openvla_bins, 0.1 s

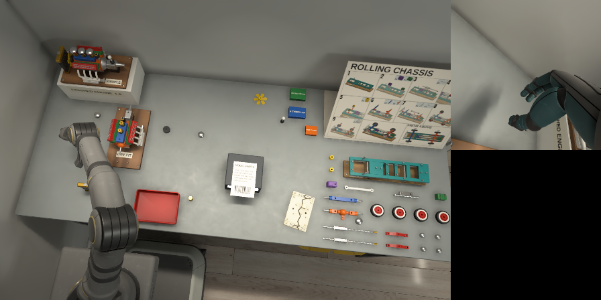R -470 -29 1092, 3 21 98, -92 -37 10, 37, tips 12 15 105, 17 64 106, 3 64 105. Base. Camera 1153, 0 -31 -95

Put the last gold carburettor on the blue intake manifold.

144 136 129 126 131 138 120 128 128 128 128 128 128 128 128 128 128 128 128
